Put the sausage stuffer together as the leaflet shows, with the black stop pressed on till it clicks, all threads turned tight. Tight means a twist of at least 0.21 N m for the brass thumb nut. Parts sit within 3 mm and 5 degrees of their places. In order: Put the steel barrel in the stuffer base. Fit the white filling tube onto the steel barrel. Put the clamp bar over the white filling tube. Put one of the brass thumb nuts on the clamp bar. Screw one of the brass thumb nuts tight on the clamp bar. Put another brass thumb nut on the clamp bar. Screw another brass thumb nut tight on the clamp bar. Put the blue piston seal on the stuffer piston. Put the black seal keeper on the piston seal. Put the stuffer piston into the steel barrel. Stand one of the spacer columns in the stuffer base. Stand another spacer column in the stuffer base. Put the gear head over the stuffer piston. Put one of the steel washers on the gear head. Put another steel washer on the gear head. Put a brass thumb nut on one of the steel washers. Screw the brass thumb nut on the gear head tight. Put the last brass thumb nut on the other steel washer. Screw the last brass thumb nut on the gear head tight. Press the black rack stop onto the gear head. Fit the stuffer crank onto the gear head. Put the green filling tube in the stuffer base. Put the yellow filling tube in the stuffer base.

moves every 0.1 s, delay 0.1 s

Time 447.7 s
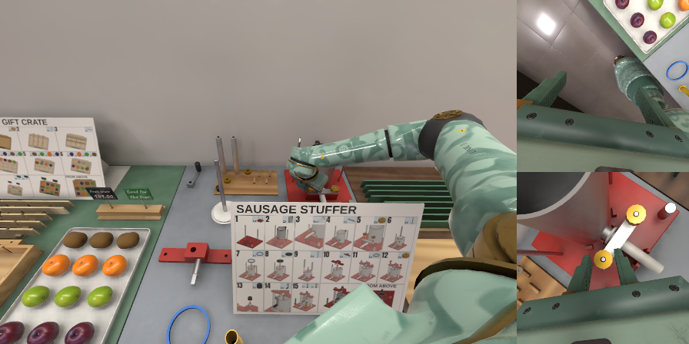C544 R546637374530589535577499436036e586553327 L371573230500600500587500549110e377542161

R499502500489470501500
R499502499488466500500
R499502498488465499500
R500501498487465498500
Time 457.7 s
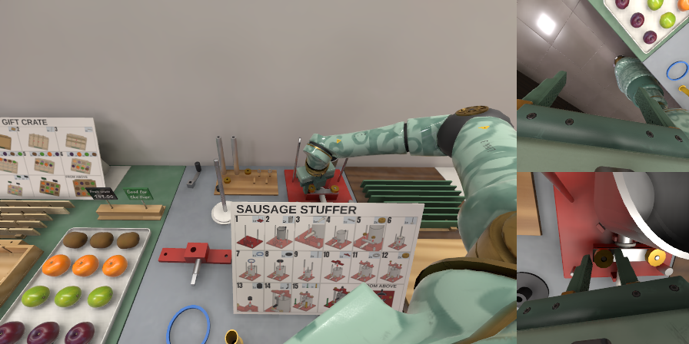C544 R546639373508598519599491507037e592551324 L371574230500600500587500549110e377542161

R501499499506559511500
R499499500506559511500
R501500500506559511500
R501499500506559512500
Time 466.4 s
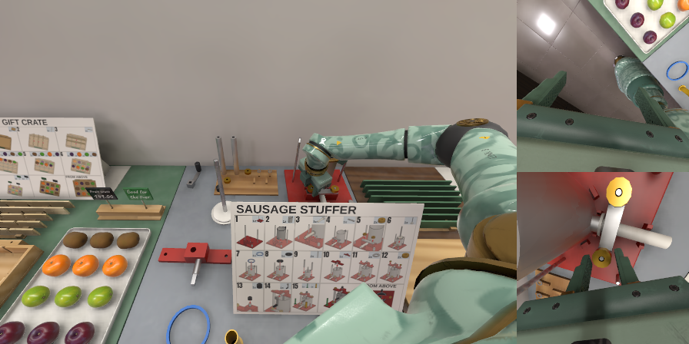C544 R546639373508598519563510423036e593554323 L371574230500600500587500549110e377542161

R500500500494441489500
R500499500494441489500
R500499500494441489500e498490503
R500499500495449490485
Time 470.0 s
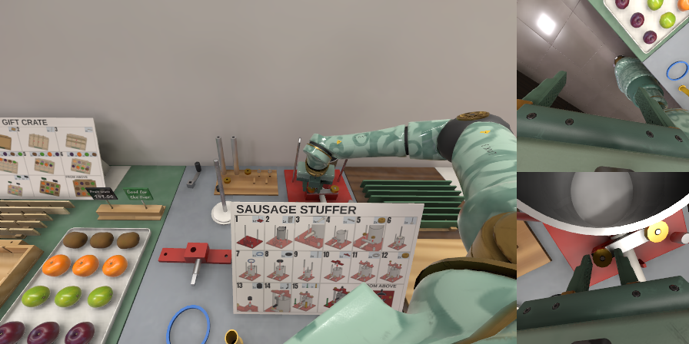C544 R546639373508598519600492498037e592551324 L371574230500600500587500549110e377542161

R500500500499489498500
R499499500503532506500
R499500500506555511500
R500500500506559512500
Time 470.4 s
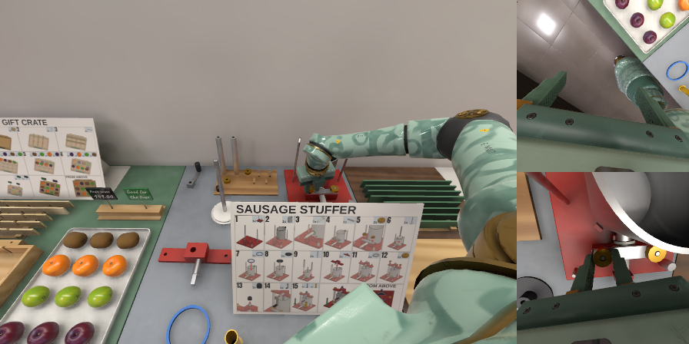C544 R546639373508598519600492497028e592552324 L371574230500600500587500549110e377542161

R500500500506560512492e502504498
R501500500505559511500
R501500499506559511500
R501500499506556511500
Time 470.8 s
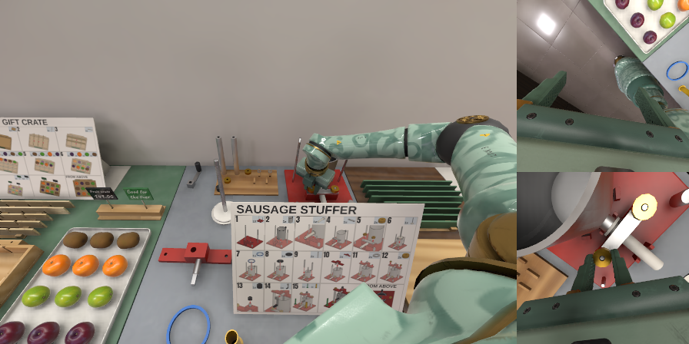C544 R546639373508598518562509422027e593555323 L371574230500600500587500549110e377542161

R501500499504535507500
R501500498502513503500
hold
hold
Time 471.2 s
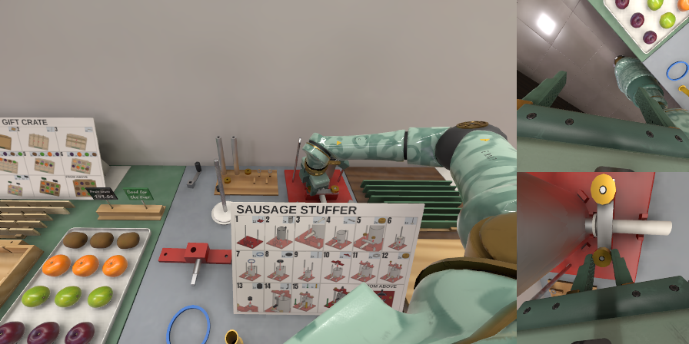C544 R545639373508598519523517404028e593556322 L371574230500600500587500549110e377542161

R500499499500500500500
hold
hold
R501499499
R500499499500500500500
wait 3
R500499499500496499510
R501500499498476495509
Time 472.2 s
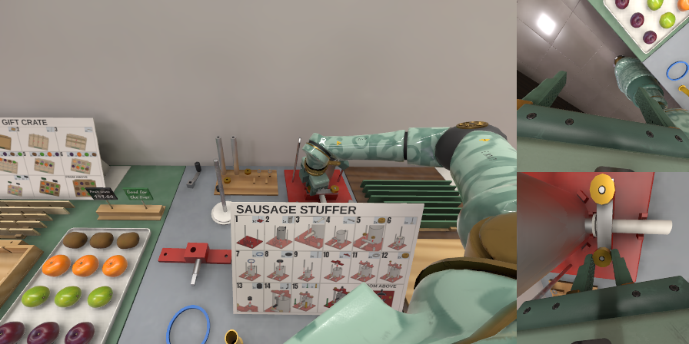C544 R545639373508598519523517404028e593556323 L371574230500600500587500549110e377542161

R502500498496454491500
R502500499494443489500
R501499500494441489500
R500499500494441489500
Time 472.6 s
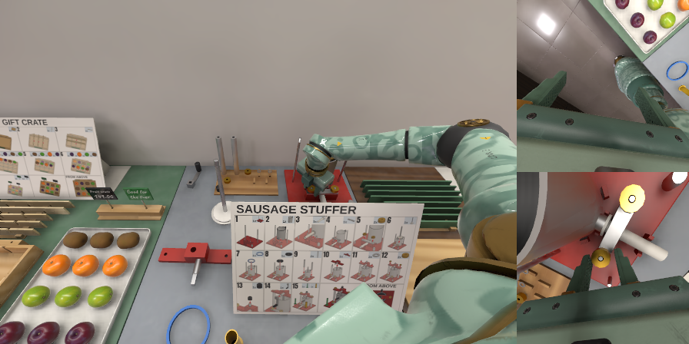C544 R546639373508598519578505438037e593554323 L371574230500600500587500549110e377542161

R500499500494441489500
R500500500494441489500e496492504
R500500500495449490485
R500499500499489498500
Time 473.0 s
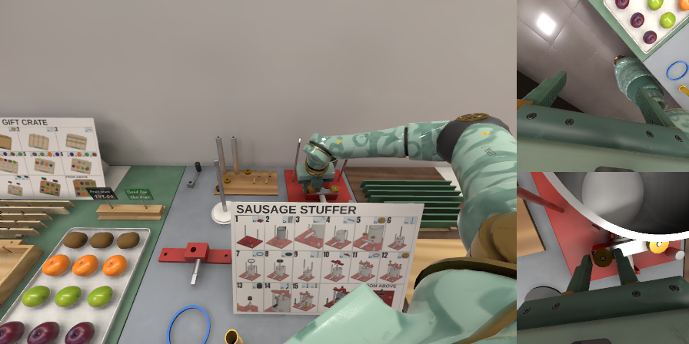C544 R546640373508598519598489519037e591551324 L371574230500600500587500549110e377542161

R500499499503532506500
R499500499506555511500
R500500499506557511500
R500500499504543509492
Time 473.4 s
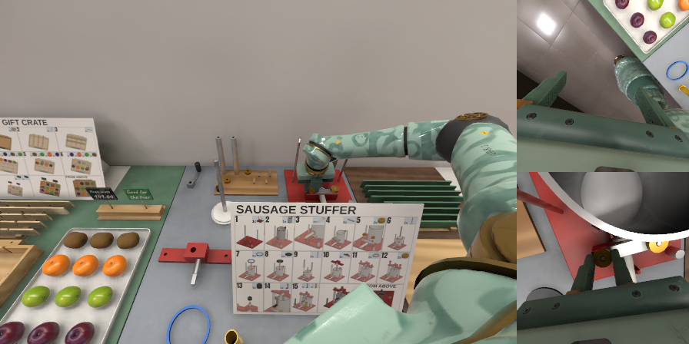C544 R546639373508598519597497475027e592554323 L371574230500600500587500549110e377542161

R500500499502529506500
R500499499502522504500
R500499499502520504500
R500499499503519504500
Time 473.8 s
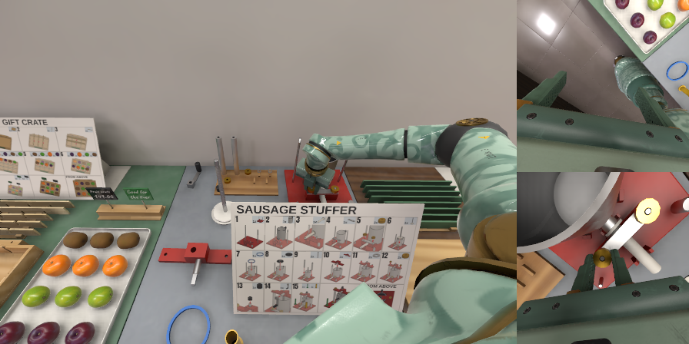C544 R546640373509598518577505437027e592555323 L371574230500600500587500549110e377542161

R501499499503519505500e502499499
R501499499503519505500
R501499499502520504500
R501499498502520504500
